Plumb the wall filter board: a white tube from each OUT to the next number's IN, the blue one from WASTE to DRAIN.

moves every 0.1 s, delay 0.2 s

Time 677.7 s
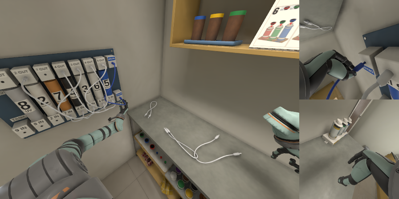C533 R630604296506599511561505421032t513509605i513570605m506537562e615532241 L447609412483418555443463427003t513472604i518455605m504458605e416604309 E536532

L498498500
hold
hold
hold
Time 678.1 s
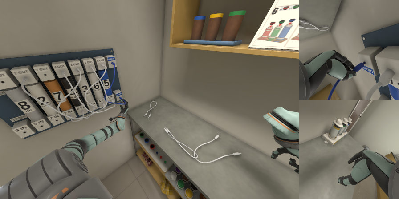C533 R630604296506599511561505421032t513509605i513570605m506537562e614532241 L447608413480418554447463424003t513472604i518455605m504458605e418605309 E536532

L497499503
L495499506
L494499507
L494499506
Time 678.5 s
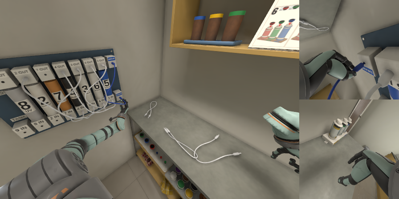C533 R630604296506599512561505421032t513509605i513570605m506537562e614532241 L446609414480418554447463424003t513472604i518455605m504459605e418605310 E536532

L492499506
L491499507
L490499508
L490499508
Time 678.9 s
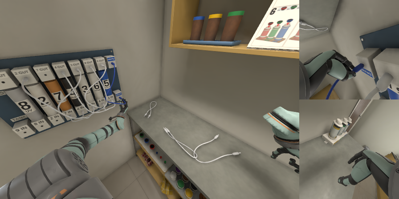C533 R630605296506599512561506421032t513509605i513570605m506537562e614532242 L445609416481418554447463424003t510473604i518455605m504459605e419605312 E536532

hold
L494498503
L494497502500500500500
hold
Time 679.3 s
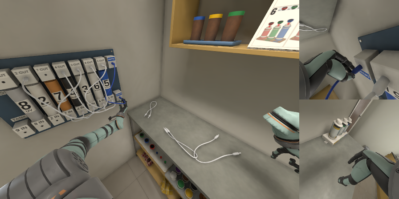C533 R630605296506599512561505421032t513509605i513570605m506537562e614532242 L444609418480418554447463424005t506474604i518456605m503458605e420604313 E536532

hold
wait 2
L497498501
L499498499
L500498498
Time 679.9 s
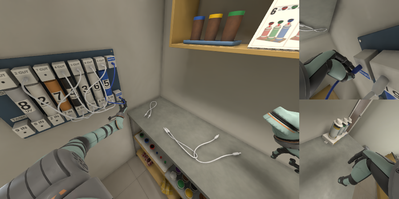C533 R630605296506599512561505421032t513509605i513570605m506537562e614532241 L443609417481418554447463424005t506474604i518456605m503458605e419604313 E536532

L501498497
Lt507494499i500500499m500498499
Lt506501500i500492500m500490500
Lt505505500i500488500m500485500
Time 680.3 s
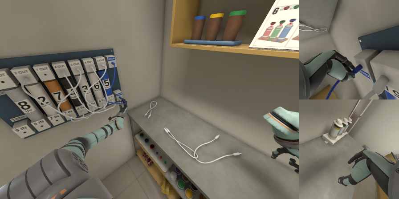C533 R630604296506599511561505421032t513509605i513570605m506537562e615532241 L444609416480418554447463424004t507474604i518455605m503458605e420604311 E536532

Lt504506500i500488500
Lt503506500
Lt501502500m500497500
hold
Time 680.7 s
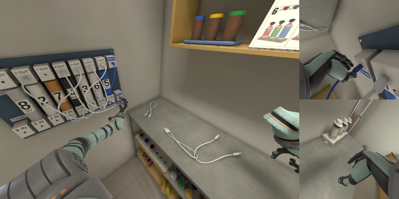C533 R630604296506599511561505421032t513509605i513570605m506537562e615532241 L444609416480418554447463424020t512477604i518445605m503445605e419604311 E536532

L501499497
L503508491
L505518485
L509520479
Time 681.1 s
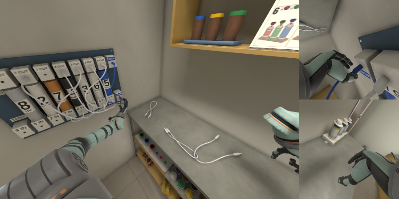C533 R630604296506599511561505421032t513509605i513570605m506537562e615532241 L444609416480418554447463424025t513480604i518441605m503442605e420604311 E536532

L513518475
L519514470
L525510464
L528506462
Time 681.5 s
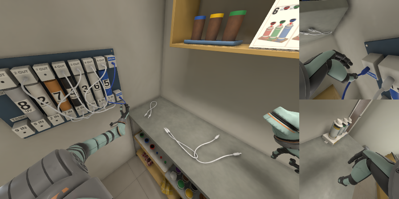C533 R630604296506599511561505421032t513509605i513570605m506537562e615532241 L448618408480418554447463424025t513480604i518441605m503442605e421609306 E536532

L529503462
L529502462
L529501462
L530500462
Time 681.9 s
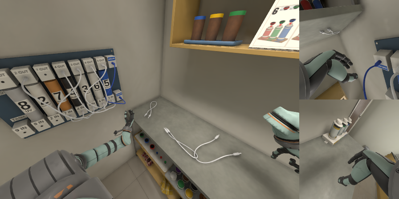C533 R630604296506599511561505421032t513509605i513570605m506537562e615532241 L460622392480418554447462424025t513480604i518441605m503442605e420616296 E536532

L528501465
L517500479
L505499493
hold
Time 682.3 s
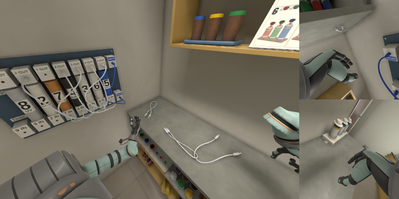C533 R630604296506599511561505421032t513509605i513570605m506537562e615532241 L473623376480418554447462424025t513480604i518441605m503442605e423621287 E536532

hold
L500498499
E498500
E481507
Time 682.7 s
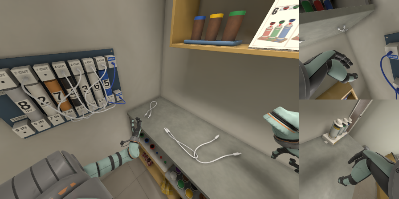C533 R630604296506599511561505421032t513509605i513570605m506537562e614532241 L475624375480418554447463424025t513480604i518441605m503442605e423622287 E536532

E452518
E424530
E411535
E420531
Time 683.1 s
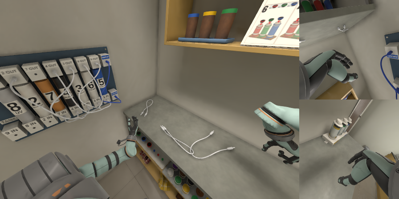C535 R624604305506599512567505426032t513509605i513570605m506537562e613532250 L464623372476418552453463420025t513480604i518441605m503442605e419621281 E532534

E447520
hold
hold
hold
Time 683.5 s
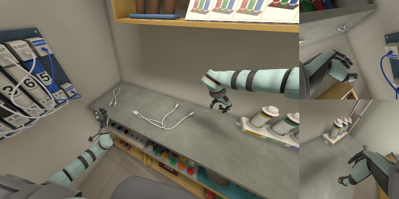C543 R591601343501599513588505453032t513509605i513570605m506537562e599529287 L417620352460418541483463409025t513480604i518441605m503442605e406618251 E512541

hold
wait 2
B500500501
B500500507
B500501520
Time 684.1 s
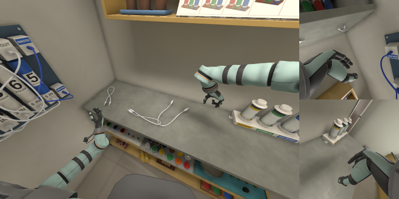C543 R587600346501599513590505456032t513509605i513570605m506537562e597528290 L413620349459418540486463408025t513480604i518441605m503442605e405618248 E510542

B501501535
B501501547
B501502557
B501502564
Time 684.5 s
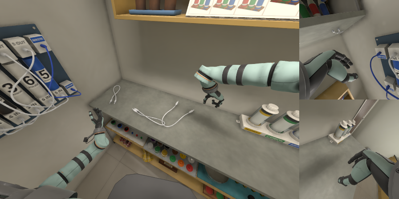C543 R587600346501599513590505456032t513509605i513570605m506537562e598528289 L413619349459418540486463408025t513480604i518441605m503442605e405618250 E510542

B501502569
B501503571
B501503570
B501502564
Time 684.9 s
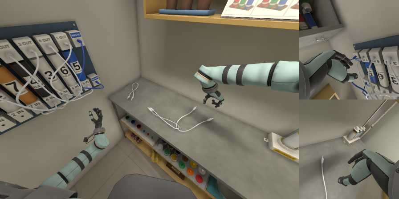C543 R587600346501599513590505456032t513509605i513570605m506537562e599528287 L413620349459418540486463408025t513480604i518441605m503442605e406618250 E510542

B501502557
B500502547
B500501534
B500500520
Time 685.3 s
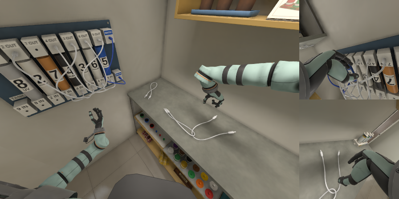C543 R587600346501599513590505456032t513509605i513570605m506537562e598528289 L413620349459418540486463408025t513480604i518441605m503442605e406618249 E510542

hold
hold
L501498499
hold
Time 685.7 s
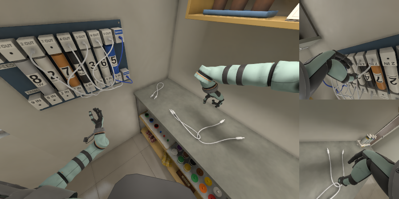C543 R587600346501599513590505456032t513509605i513570605m506537562e597528291 L413620349459418540486463408025t513480604i518441605m503442605e405618248 E510542

hold
hold
L502499501499501499500
L510500509497505497500
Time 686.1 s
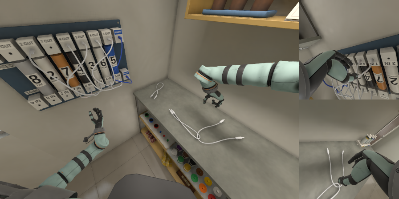C543 R587600346501599513590505456032t513509605i513570605m506537562e597528290 L413620349459418540486463408025t513480604i518441605m503442605e405618248 E510542

L523502521493511493500
L540504531488517489500e497494525
L558506537483525486500e495490534
L576507536479533485500e495486539
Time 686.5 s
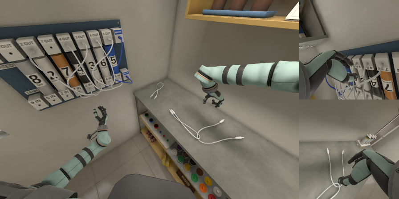C543 R587600346501599513590505456032t513509605i513570605m506537562e597528291 L420621357458425551472458414025t513480604i518441605m503442605e405617251 E510542

L594506526475540486500e495481544
L606505509472546488500e495475547
L609503486470551490500
L602499463469553491500
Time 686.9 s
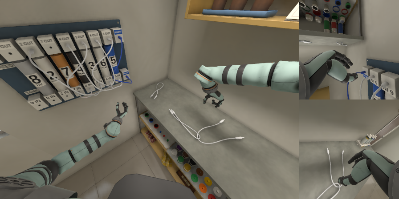C543 R587601346501599513590505456032t513509605i513570605m506537562e597528290 L457626371482456588426447458025t513479604i518441605m503442605e403612267 E510542

L586494442469553492500
L564488429469550493500e497458540
L542480426469546492500e498456536
L523472431470540491500e499458530
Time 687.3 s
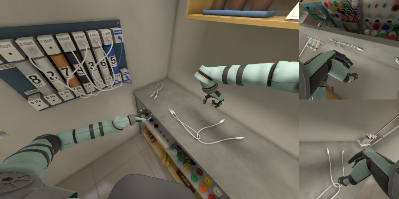C543 R587601346501599513590505456032t513509605i513570605m506537562e597528290 L503626348557501582424463554025t513479604i518441605m503442605e401593290 E510542

L508467440472533491500e500460524
L499466453475525491500e500465518
L495468466480518492500e501472513
L495474477485513494500e502480509
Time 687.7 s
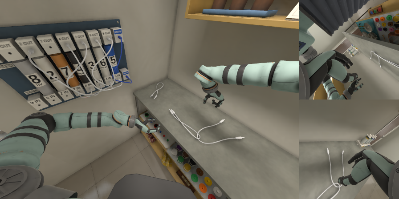C543 R587600346501599513590505456032t513509605i513570605m506537562e597528290 L510616323588516545455499589025t513479604i518441605m503442605e400580299 E510542

L496482486490508496500e502487506
L498491494495504498500
L500496498
hold
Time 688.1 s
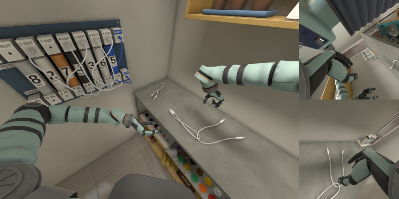C543 R587600346501599513590505456032t513509605i513570605m506537562e597528290 L508606314595516527470520593025t513479604i518441605m503442605e399570302 E510542

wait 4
L500499498
hold
L500499499
hold
hold
R487513509501489499500t500503500i500497500
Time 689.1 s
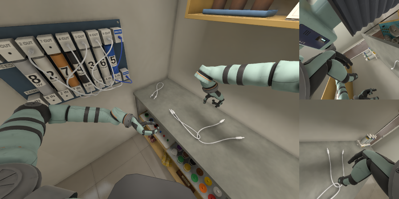C543 R587600346501599513590505456032t513509605i513570605m506537562e597528290 L508606314595516526471521593025t513479604i518441605m503442605e399569302 E510542

R475527519502479499500t500509500i500491500
R470532523502476499500t500512500i500488500
R469532524502475499500t500507499i500494499
R469532523503474499500t500500499i500499500
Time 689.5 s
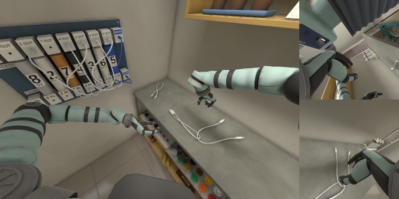C543 R580608352499599514597505475024t513513605i513565605m506537562e593532293 L508606314595516526471521593025t513479604i518441605m503442605e399569303 E510542

R470532523503474499500t500503500i500498500
R470532523503474499500t501507499i501492499m500500499
R471532522503475499500t500500501i500499500m500500501
R473529520503477499500t500501500i500498500
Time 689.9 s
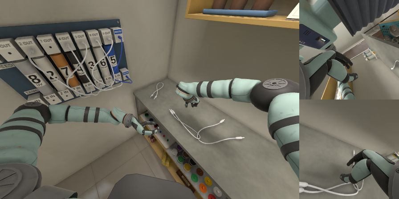C543 R566623363495599515599503513017t513519604i513560605m506537562e584543298 L508606314595516526471521593025t513479604i518441605m503442605e399569302 E510542

R477524517502480499500t501511497i501490497m500500499
R484516512502486500500t500501500i499500500m499500500
R491509506502492500500i499503501
R496504502501496500500m500500501
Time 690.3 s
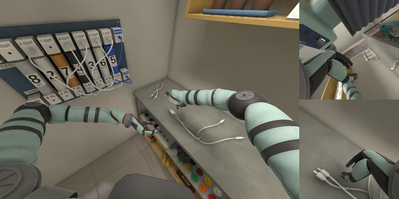C543 R555635371492598515590500543006t514526603i514552604m506537562e576555300 L508606314595516526471521593025t513479604i518441605m503442605e400569302 E510542

hold
hold
hold
hold
R501499499
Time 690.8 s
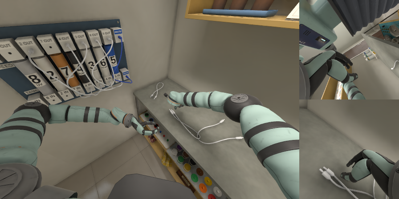C543 R553637373491598516588500548013t513522604i513557605m505537563e574558300 L508606314595516526471521593025t513479604i518441605m503442605e399569302 E510542

R502499499
hold
R502498498
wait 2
R501516501t500503500i500497500
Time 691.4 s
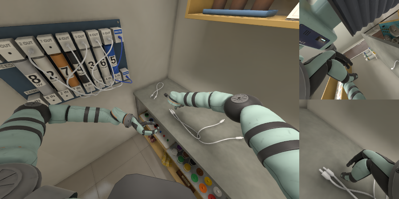C543 R554638373491598516588500548013t513522604i513557605m505537563e574558300 L508606314595516526471521593025t513479604i518441605m503442605e399569302 E510542

R502534504500499500500i500497499
R502535504t501512497i502489497m500500498
R501529502t500503500i500497500m500499500
R501522499501500500500t500507498i501493498m500500499
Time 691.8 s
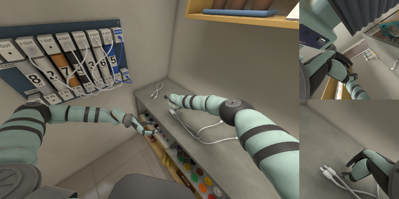C543 R554645374491598516587500549010t513523604i513555605m505537563e571565300 L508606314595516526471521593025t513479604i518441605m503442605e399569302 E510542

R501516498t499497501i499503501m500500501
R501511498t500503499i500497499
R501507498t501512496i502489496m500500498
R501504498t500500501i500500501m499500500
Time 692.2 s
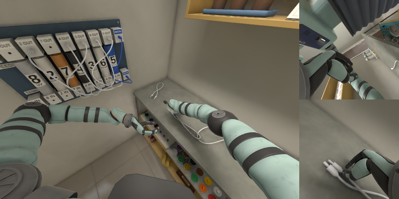C543 R554656375491598516587500549000t513530603i514549604m505537562e564575297 L508606314595516526471521593025t513479604i518441605m503442605e399569302 E510542

Rt501507498i501494498m500500498
Rt499491503i499508503m500500501
Rt499497503i500501502m500500501
hold
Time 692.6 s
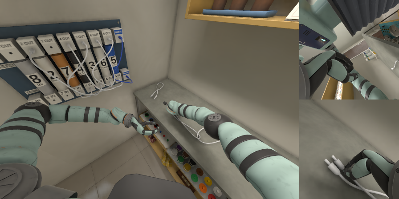C543 R554658375491598516587500549000t514535602i514546604m505537561e563577297 L509606315595515526471521593025t513479604i518441605m503442605e400570303 E510542

Rt499499502i500496500
Rt499501501i500494499
Rt499502501
Rt499502501i500495499 L501499500
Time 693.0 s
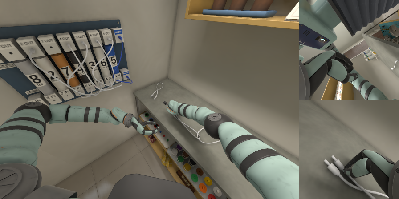C543 R554658375491598516587500549000t514535604i514547606m505537562e563577297 L509606315595516526471521593025t513479604i518441605m503442605e400570303 E510542

Rt500503500i501495499
Rt500505500i501494499
Ri501494498
Rt500503499i501496499
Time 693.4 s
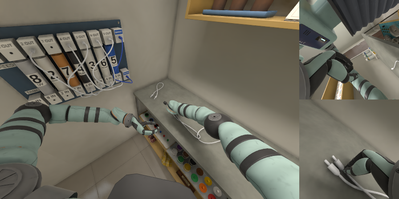C543 R555657376491598517587500549000t513536605i514545606m505537562e563577297 L509606315595515526471521593025t513479604i518441605m503442605e400570303 E510542

Rt500510497i502489496m500500499
Rt501519493i503481492m500500497
Rt502527488i505473486
Rt503530485i505470483m500500497
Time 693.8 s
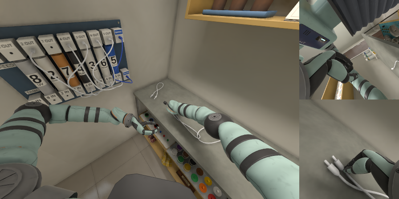C543 R554657376491598517587500549000t513536605i514545606m505537562e563577298 L509606315595516526471521593025t513479604i518441605m503442605e400570304 E510542

R501501498m500500497
R502497498m500500498
R502492498t503524489i504476487
R501488498t503506496i501492495m500500502
